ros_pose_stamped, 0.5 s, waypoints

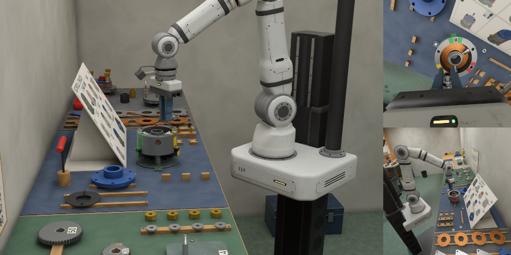R 396 -173 154, -1 0 -100, -13 -99 0, 17. Base. Camera 1477 1013 611, -68 -67 -29, -71 71 1
pose: {position: {x: 0.3960, y: -0.1726, z: 0.1543}, orientation: {x: 0.998, y: -0.068, z: -0.004, w: 0.000}}
gripper: {position: 0.0167}
base: {forward: 0.0000, left: 0.0000, turn_left: 0.000}

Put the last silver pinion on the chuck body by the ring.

pose: {position: {x: 0.4793, y: -0.1108, z: 0.1384}, orientation: {x: 0.933, y: 0.359, z: -0.001, w: -0.003}}
gripper: {position: 0.0000}
base: {forward: -0.0001, left: 0.0000, turn_left: 0.000}
